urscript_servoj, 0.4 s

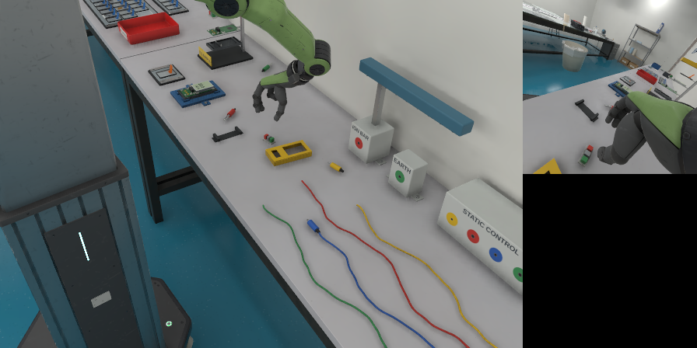R joints -63 54 34 76 48, -58 -580 884, 3 16 -99, 97 23 7, 44, tips 15 17 124, 23 76 125, 6 76 125, -10 40 66. Torso joints 828. Base. Camera -1006 122 1635, 63 -45 -64, -58 -81 0
servoj([-1.0918, 0.9478, 0.5909, 1.3179, 0.8297])
rq_move(138)
set_thumb([0.015, 0.017, 0.124])
set_index([0.023, 0.076, 0.125])
set_middle([0.006, 0.076, 0.125])
set_ring([-0.010, 0.040, 0.066])
set_torso([0.828])
set_base([0.000, 0.000, 0.0000])

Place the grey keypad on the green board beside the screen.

servoj([-1.1014, 0.9157, 0.5710, 1.3538, 0.7912])
set_base([0.000, 0.000, -0.0004])
